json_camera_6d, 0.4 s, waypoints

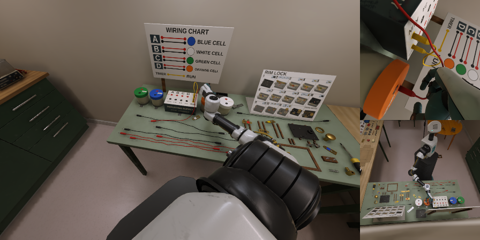R 207 -201 819, 62 -39 69, -77 -50 41, 15, tips 17 26 107, 19 69 108, 7 42 70, -10 39 63, -21 40 58. Base. Head -38 50. Camera 657, 0 -64 -77
{"arm": {"position": [0.207, -0.201, 0.819], "rotation": [-0.181, 0.777, 0.603, -0.766, -0.496, 0.409], "gripper": 0.015, "thumb": [0.017, 0.026, 0.107], "index": [0.019, 0.069, 0.108], "middle": [0.007, 0.042, 0.070], "ring": [-0.010, 0.039, 0.063], "little": [-0.021, 0.040, 0.058]}, "base": [0.000, 0.000, 0.000], "head": [-0.662, 0.871]}

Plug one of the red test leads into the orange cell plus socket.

{"arm": {"position": [0.191, -0.193, 0.798], "rotation": [-0.180, 0.776, 0.604, -0.766, -0.496, 0.409], "gripper": 0.026, "thumb": [0.016, 0.019, 0.107], "index": [0.017, 0.075, 0.107], "middle": [0.007, 0.043, 0.074], "ring": [-0.010, 0.040, 0.066], "little": [-0.021, 0.040, 0.059]}, "base": [0.000, 0.000, 0.000], "head": [-0.662, 0.871]}
